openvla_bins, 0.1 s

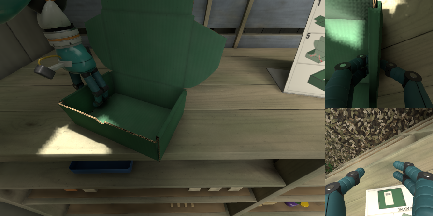R 674 11 177, 1 74 67, -91 -27 31, 57, tips 0 -37 145, 12 37 147, -12 37 147. L -192 -24 378, 7 76 65, -91 -22 36, 4, tips 0 8 143, 12 -12 145, -12 -12 145. Base. Head 0 42. Camera 1041, 0 -74 -67

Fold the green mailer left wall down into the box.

128 128 128 128 128 128 114 128 128 128 128 128 128 128 128 128 128 128 128 128 128 128 0 128 128 128 128 128 128 128 128 128 128 126 128 128 128
